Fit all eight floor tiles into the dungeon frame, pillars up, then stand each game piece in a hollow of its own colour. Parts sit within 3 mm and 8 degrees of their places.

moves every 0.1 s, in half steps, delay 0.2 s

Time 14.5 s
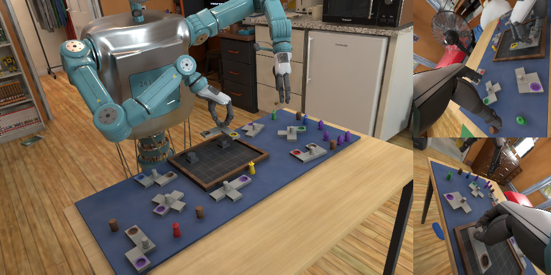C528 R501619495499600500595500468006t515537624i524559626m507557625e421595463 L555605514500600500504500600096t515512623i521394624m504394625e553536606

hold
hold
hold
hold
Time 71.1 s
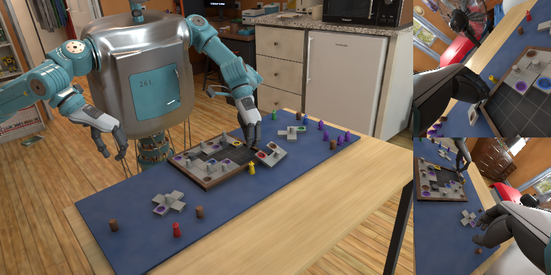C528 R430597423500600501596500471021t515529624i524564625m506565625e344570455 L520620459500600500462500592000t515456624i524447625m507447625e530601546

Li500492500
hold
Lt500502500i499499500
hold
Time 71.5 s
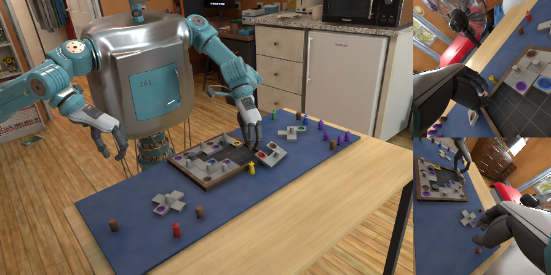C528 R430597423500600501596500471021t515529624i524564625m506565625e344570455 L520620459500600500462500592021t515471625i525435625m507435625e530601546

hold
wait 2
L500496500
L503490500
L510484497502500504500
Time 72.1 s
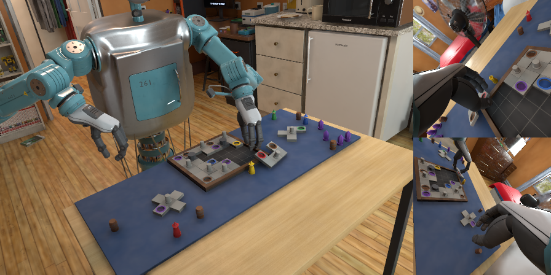C528 R430597423500600501596500471021t515529624i524564625m506565625e344570455 L520620459500600501462499592024t515473625i524434625m507434626e530601546

L523482493508500509500
L551488487516502518500
L573496481525502527500
L580502482525502530500
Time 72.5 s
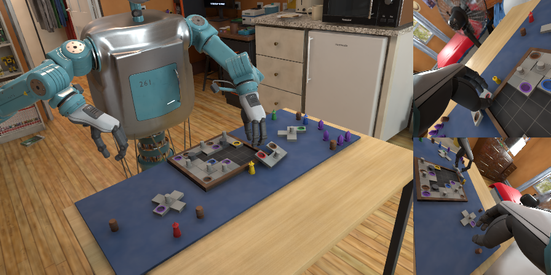C528 R430597423500600501596500471021t515529624i524564625m506565625e344570455 L524617459495600505462494592024t515473625i524434625m507434626e530598545

L575504482523502528500
L558508487518502522500
L540514491512500514500
L522516494507500508500
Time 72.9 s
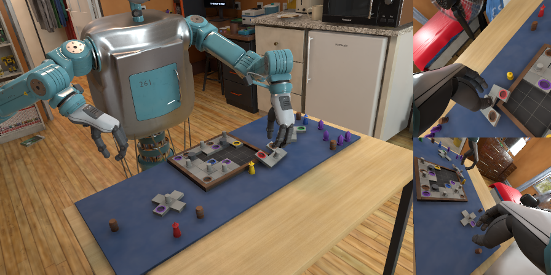C528 R430597423500600501596500471021t515529624i524564625m506565625e344570455 L539617455475594523468470590024t515473625i524434625m507434626e532586536

L508510499
L503506500
L502504501
hold
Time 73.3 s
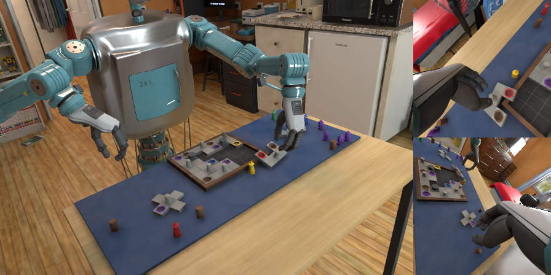C528 R430597422500600501596500471021t515529624i524564625m506565625e344570455 L542619455470591527470464588024t515473625i524434625m507434626e530578531

hold
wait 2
L500502500
L499504502
L499508502
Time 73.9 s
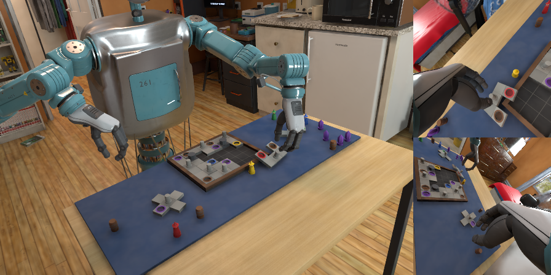C528 R430597423500600501596500471021t515529624i524564625m506565625e344570455 L543620455470592527470464588024t515473625i524434625m507434626e530579531

L499510502
L498512503
L498512503
L498512503
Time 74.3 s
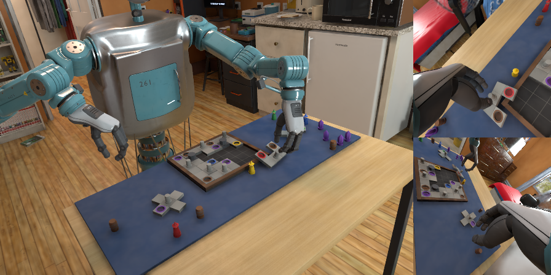C528 R430597423500600501596500471021t515529624i524564625m506565625e344570455 L542621455470592527470464589024t515473625i524434625m507434626e530580532

L496510502
L496510502
L499512502
L499512502
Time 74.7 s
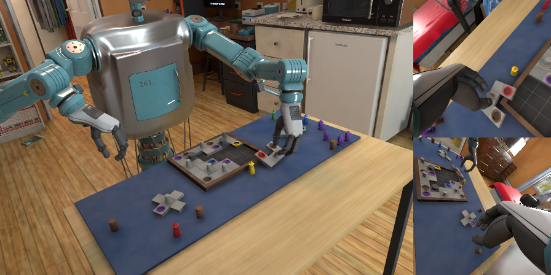C528 R430597423500600501596500471021t515529624i524564625m506565625e344570455 L541624456470592527470464588024t515473625i524434625m507434626e530582533

L498512503
L496510502
L496510502
L496510502
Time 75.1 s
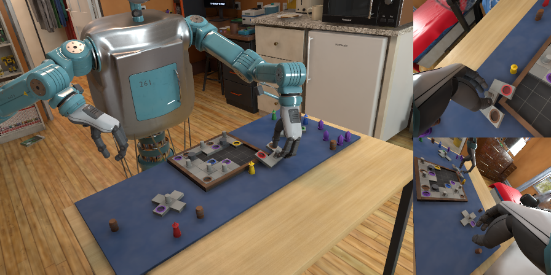C528 R430597422500600501596500471021t515529624i524564625m506565625e344570455 L541626456470592527470464588024t515473625i524434625m507434626e530584533

L499510502
L500506500
L500504500
hold
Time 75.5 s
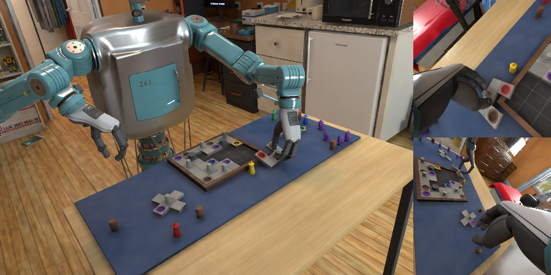C528 R430597423500600501596500471021t515529624i524564625m506565625e344570455 L541628457470592527470464588024t515473625i524434625m507434626e530585534

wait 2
Lt500495500i500505500m500505500
Lt500494500m500506500
Li500505500m500506500
Lt500495500i500506500m500506500
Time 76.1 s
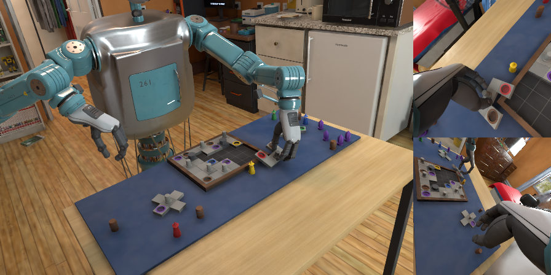C528 R430597423500600501596500471021t515529624i524564625m506565625e344570455 L541629457470592527470464588022t515472625i524434625m507435626e529585534

Lt500495500i500505500m500506500
Lt500495500i500506500m500506500
Lt500499499i500503499m500502499
Lt500495498i499503499m499503498
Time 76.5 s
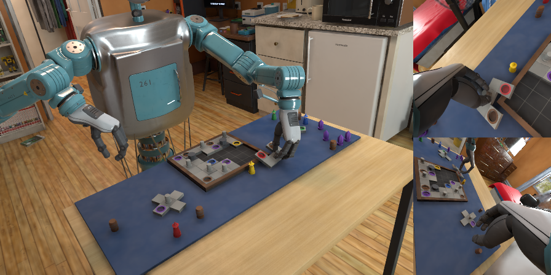C528 R430597423500600501596500471021t515529624i524564625m506565625e344570455 L541629456470592527470464588009t515466625i524441626m507443626e530585534

Lt501491496i499503498m499504497
Lt501488496i499504498
L500498500t501492498i499504499m500503499
L500492500
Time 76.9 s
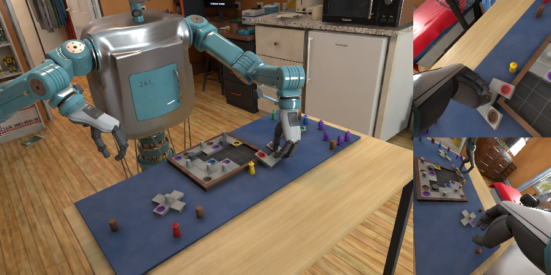C528 R430597422500600501596500471021t515529624i524564625m506565625e344570455 L541629457470592527470464588006t515465624i524443626m506445625e530585534

L496480502500500497500t500494499
L486462502495504493500i499505498
L469448504489508489500
L445444508480514480500
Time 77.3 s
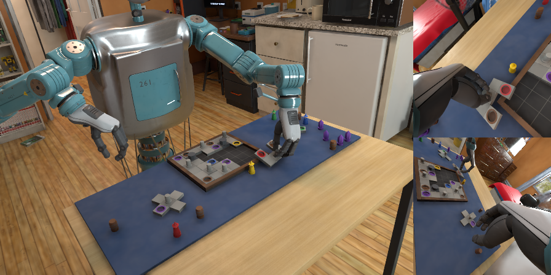C528 R430597422500600501596500471021t515529624i524564625m506565625e344570455 L540627457471592527470465588006t515464624i524442626m506445625e530585534

L427458512474518475500t501492498
L420486514470522474500t501491497
L426512513472520478500t501490496m500503498
L447530509480514484500i498505498m500504498
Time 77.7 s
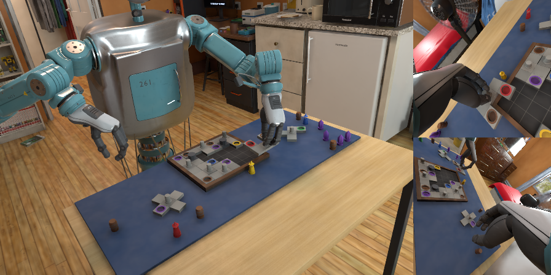C528 R430597422500600501596500471021t515529624i524564625m506565625e344570455 L531617458486598516474481595006t515465625i524443625m506445625e532592540

L471532505488508493500i498506498
L488524503494504498500t501491497
L497512500
hold
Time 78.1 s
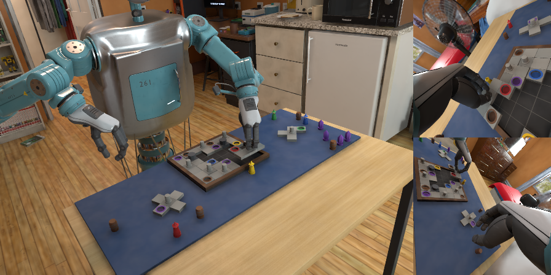C528 R430597423500600501596500471021t515529624i524564625m506565625e344570455 L520621459500600500483499599005t515464624i524442625m506445625e530601548

hold
hold
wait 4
L499502502
L499506502497498500500
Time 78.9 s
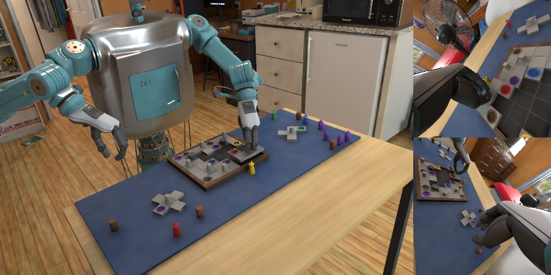C528 R430597422500600501596500471021t515529624i524564625m506565625e344570455 L519623459500600500484500599005t515464624i524442625m506445625e530602549

L498510503494496501500
L499510502e504506511
L499512502
L500512500500498500500
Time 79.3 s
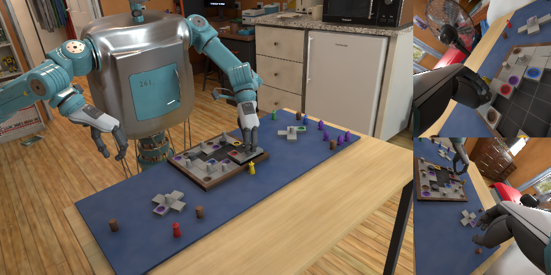C528 R430597423500600501596500471021t515529624i524564625m506565625e344570455 L519624459499600497482503598005t515464624i524442625m506445625e530604550

L501512498
L501510498
L503510500
L503508500
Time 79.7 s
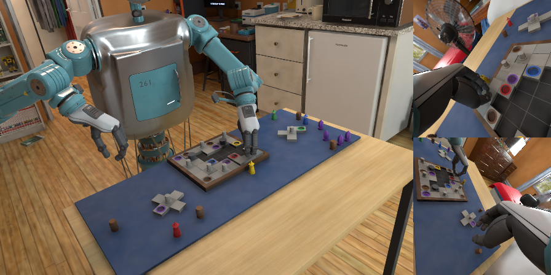C528 R430597423500600501596500471021t515529624i524564625m506565625e344570455 L519627459499600497481503598005t515464624i524442625m506445625e530604551

L500504500
hold
hold
L500500500
hold
